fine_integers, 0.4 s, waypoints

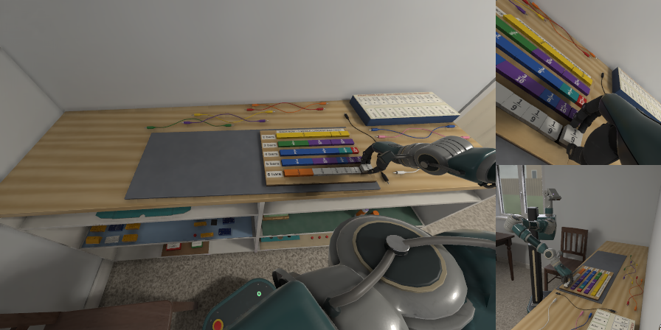R 215 -596 49, 5 -3 -100, 86 -50 6, 21, tips 14 28 124, 24 64 125, 6 65 125, -10 42 56, -22 42 51. Base. Head -32 52. Camera 113 -45 545, 52 -32 -79, -53 -85 0
21523,-59633,4862,26789,15443,439,2068,1411,2835,12410,2414,6350,12510,605,6455,12473,-1014,4248,5615,-2173,4173,5091,0,0,0,-5578,9096

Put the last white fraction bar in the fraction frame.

21591,-59342,3986,26789,15454,413,599,1612,4828,11809,2251,5250,12183,553,5543,12147,-1052,4201,5594,-2139,4185,5155,-5,4,0,-5574,9096
